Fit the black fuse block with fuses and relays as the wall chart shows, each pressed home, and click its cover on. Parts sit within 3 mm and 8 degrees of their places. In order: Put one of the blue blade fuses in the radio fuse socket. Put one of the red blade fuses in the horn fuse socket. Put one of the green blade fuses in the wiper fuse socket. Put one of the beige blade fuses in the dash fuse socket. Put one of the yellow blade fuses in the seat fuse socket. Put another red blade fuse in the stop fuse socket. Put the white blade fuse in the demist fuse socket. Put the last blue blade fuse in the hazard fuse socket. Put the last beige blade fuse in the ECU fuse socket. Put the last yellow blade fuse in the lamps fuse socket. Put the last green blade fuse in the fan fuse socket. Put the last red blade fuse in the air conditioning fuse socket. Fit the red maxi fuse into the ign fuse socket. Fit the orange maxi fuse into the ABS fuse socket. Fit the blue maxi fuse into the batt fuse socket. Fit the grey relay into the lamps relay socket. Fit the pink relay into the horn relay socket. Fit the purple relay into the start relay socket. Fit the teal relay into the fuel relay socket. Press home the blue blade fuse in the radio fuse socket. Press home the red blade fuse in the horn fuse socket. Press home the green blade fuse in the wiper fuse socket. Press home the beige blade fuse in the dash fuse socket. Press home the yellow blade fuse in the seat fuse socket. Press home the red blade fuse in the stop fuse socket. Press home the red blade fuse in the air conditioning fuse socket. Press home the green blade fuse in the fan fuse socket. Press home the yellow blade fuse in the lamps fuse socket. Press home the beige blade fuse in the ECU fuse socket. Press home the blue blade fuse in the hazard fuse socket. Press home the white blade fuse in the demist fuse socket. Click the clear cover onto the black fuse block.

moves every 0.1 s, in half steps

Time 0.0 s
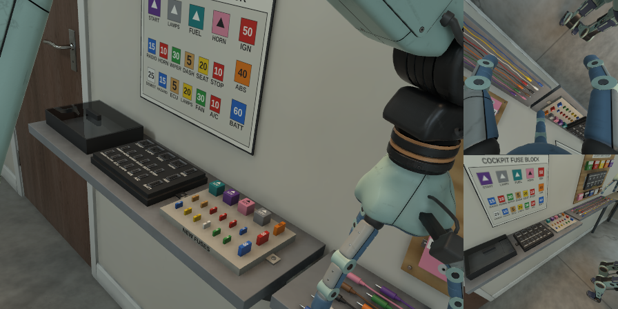C526 R551578340500600500413500549142t500418647i571541647m429541647e477478310

Rt500501500i499500500m501500500
R503512505500506500500t500512500i490494500m510494500
R508532512500512500500
R514556521500522500500t500511499i491495499m509495499
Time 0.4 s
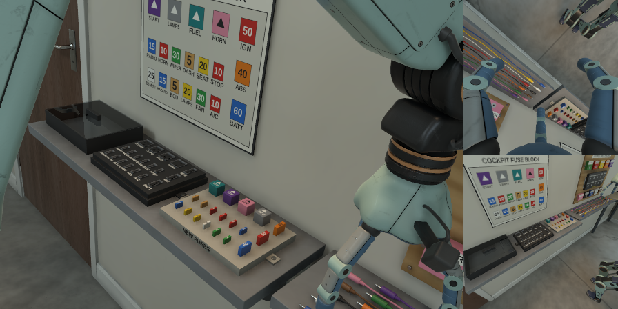C526 R552582342500600500416500554126t500429647i561535647m439535647e480479311

R519574528500530500500t500507499i491495499m509495499
R519576528500530500500t500506500i490495500m510495500
R515562522500524500500t500505500i490494500m510494500
R507538513500514500500t500506500i489494500m511494500
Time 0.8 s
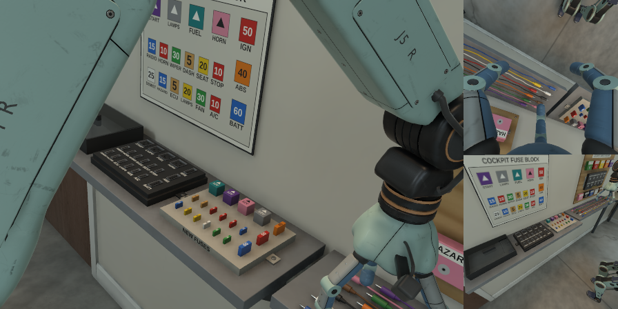C526 R556597347499600500428500570104t500437647i551529647m449529647e490484317

R503516505501506498500t500507500i490494500m510494500
Rt500508500i490494500m510494500
R500498500t500508500i490494500m510494500
Rt500508500i490494500m510494500
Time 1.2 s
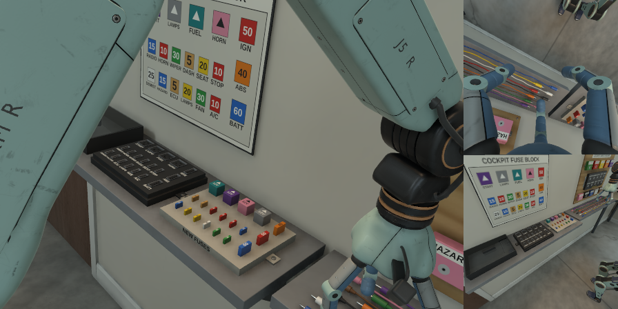C526 R556598347500600500429500571080t500446646i539523647m461523647e491485318

Rt500509500i490494500m510494500
Rt500510500i490494500m510494500
Rt500512500i490494500m510494500
Rt500512500i489494500m511494500 B501502500
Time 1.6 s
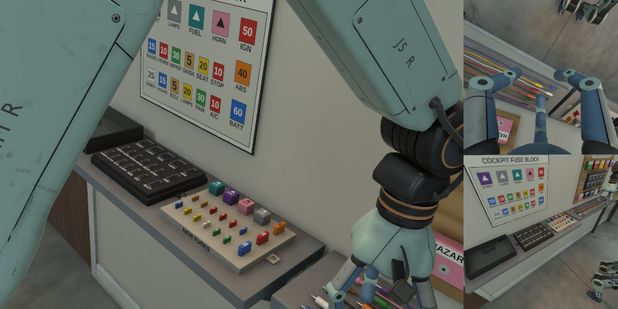C526 R556598347500600500429500571054t500459647i527516647m473516647e491485318

Rt500512500i489494500m511494500 B502505500
Rt500512500i491494500m509494500 B504508500
Rt500512500i495497500m505497500 B506511500
Rt500512500i497498500m503498500 B507514500
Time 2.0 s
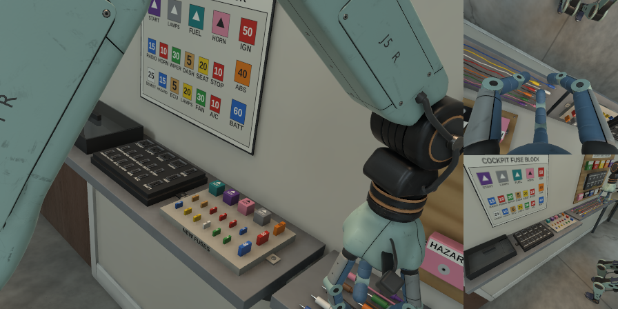C526 R554598351500600500429500571029t500474647i518510647m482510647e489485320

Rt500505499i492496497m508496497 B508517500
Rt500501500i499499500m501499500 B510520500
Rt500506497i492496496m508496496 B511522500
Rt500518492i482489488m518489488 B512525500
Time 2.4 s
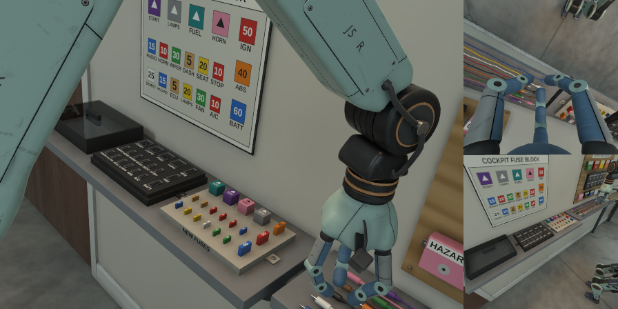C526 R548598359500600500429500571016t500480645i512507645m488507645e483485328

Rt500503501i502501501m498502501 B513527500
Rt500503499i496498498m504498498 B514529500
Rt500493505i510507506m490507506 B516531500
Rt500496502 B517533500
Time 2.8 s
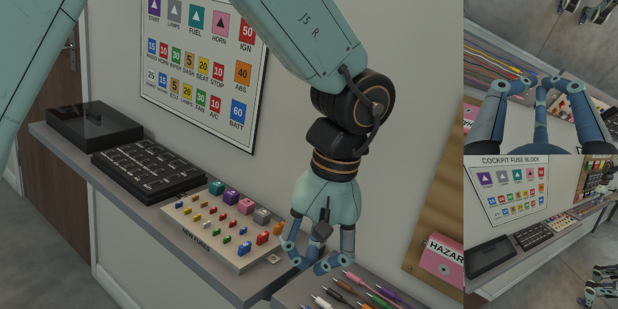C526 R540598371500600500429500571011t500484645i511506644m489506644e476485339

B517535500
Ri503502501 B518537500
B518538499
B518538499
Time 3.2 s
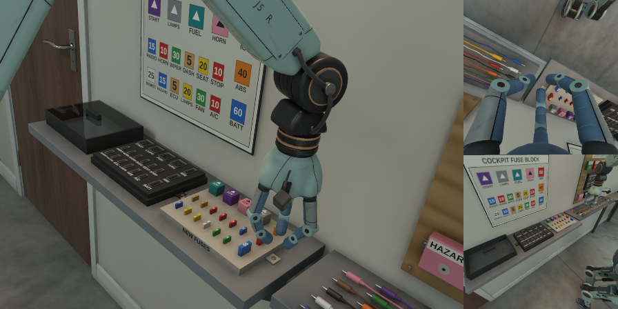C526 R530598385500600500429500571021t500481646i516509647m484509647e466485354

B519539500
B520539500
B520539500
B520540500
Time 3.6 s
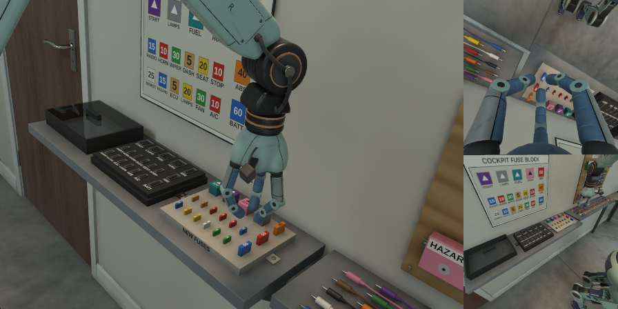C526 R519598401500600500429500571021t500481646i516509647m484509647e455485370

B519540500
B519539500
B519538500
B519538500
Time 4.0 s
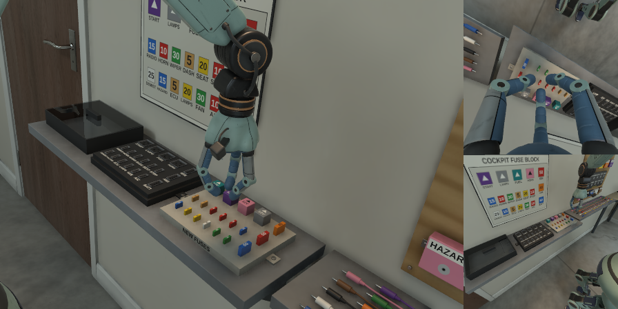C526 R508598417500600500429500571021t500481646i516509647m484509647e444485385

B517536500
B517535500
R500500497 B516533500
B515531500
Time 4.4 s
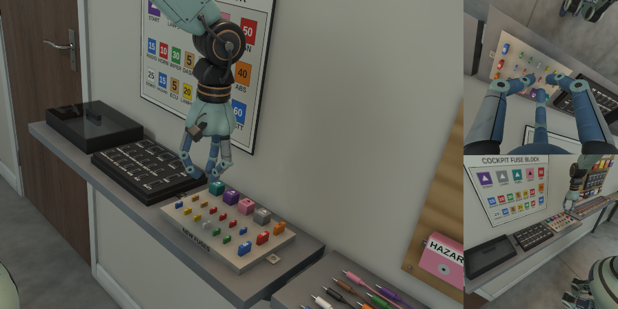C526 R499598430500600500429500571021t500481646i516509647m484509647e435485399

B515529500
B514527500
B513526499
B511523499
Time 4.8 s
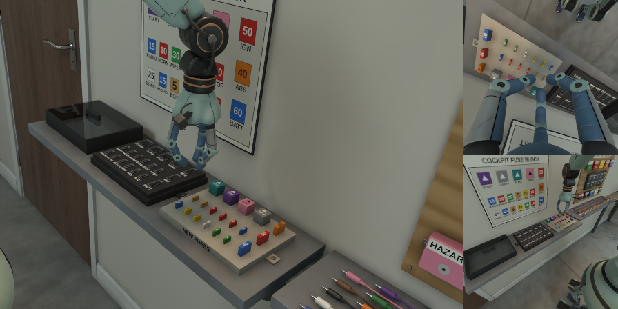C526 R492598441500600500430500571021t500481646i516509647m484509647e427485410

B510520500
B508518500
B507515500
B506512500
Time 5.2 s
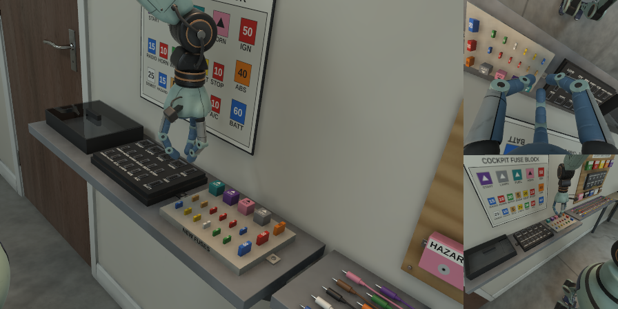C526 R487598448500600500429500571021t500481646i516509647m484509647e422485417

B504508500
B503505500
hold
hold
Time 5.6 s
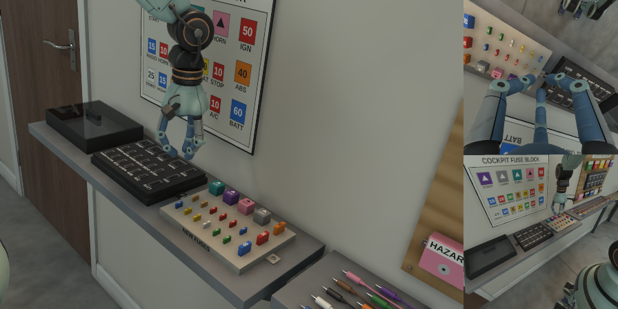C526 R486598449500600500429500571021t500481646i516509647m484509647e421485420

hold
R498542499
R496584499
R496604499
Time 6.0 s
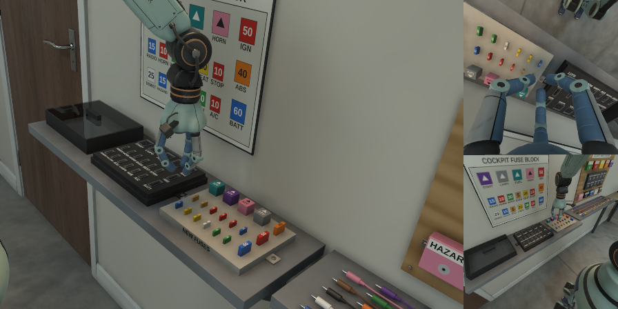C526 R486609449500600500429500571021t500481646i516509647m484509647e425487422

R498596499
R497570498
R498540499
R500522500
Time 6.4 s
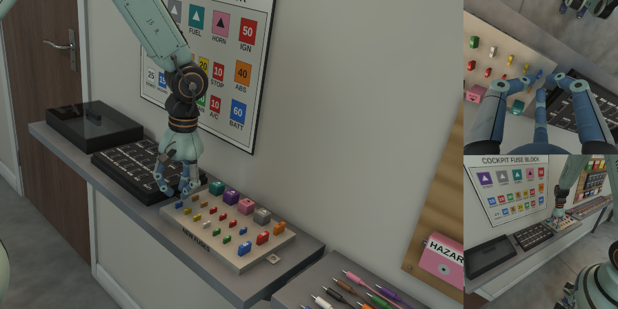C526 R485623449500600500430500571021t500481646i516509647m484509647e432493426

R500516500
R500510500
R500504500
R500502500
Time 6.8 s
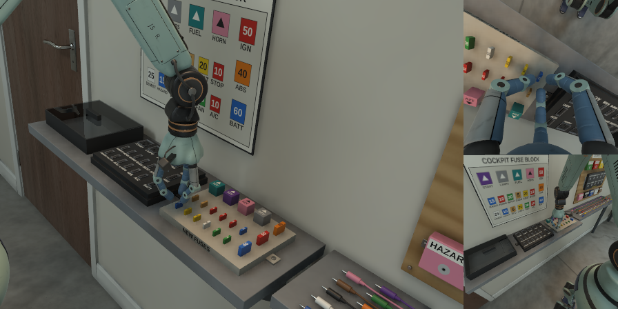C526 R485624449500600500430500571021t500481646i516509647m484509647e434494427

hold
hold
hold
R498510499
R498520499
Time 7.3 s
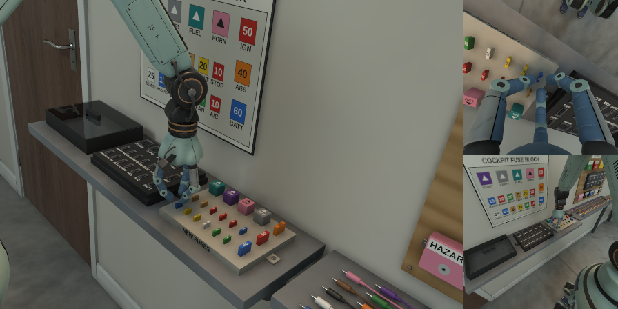C526 R485625449500600500430500571021t500481646i516509647m484509647e434495427

R500522500
R500516500t500505500i496498500m505497500
R500510500
R500506500i496497500m505497499
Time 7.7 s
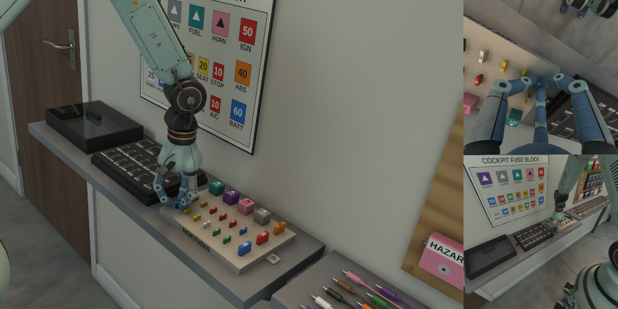C526 R485629449500600500430500571015t500485646i514508647m487508647e436497428

Rt500505500i495497500m506497499
Rt500505500m505497500
Rt500503500i495497500
Rt500507497i491494495m508495495
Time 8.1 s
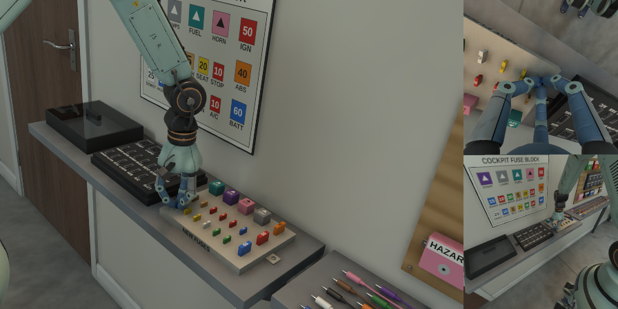C526 R485629449500600500430500571008t500488647i510506648m491506648e436497428

Rt500520487i475485480m524485480
Rt500531476i464478462m535479463
Rt500533473i465478460m535478460
R500498500t500528479i470481469m530481469
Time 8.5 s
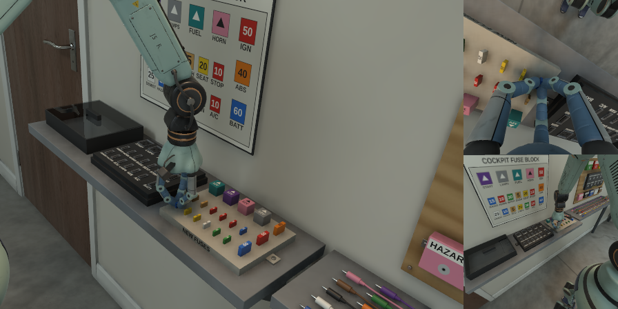C526 R485629449500600500430500571000t500490645i505505644m496505644e436497428

R500492500t500522485i475483477m525483477
R500480500
R498470503
R485470519
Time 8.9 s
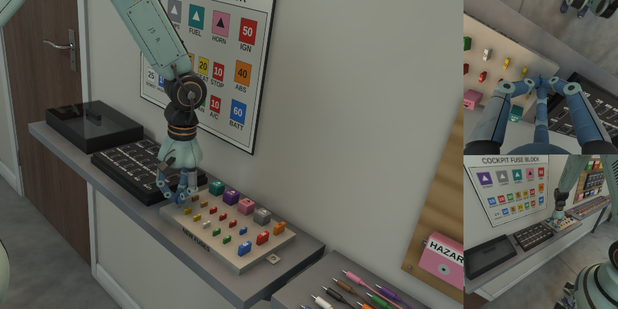C526 R485625449500600500430500571000t500490645i505505644m495505644e434495427

R472476539
R456484562
R447490576
R442492582
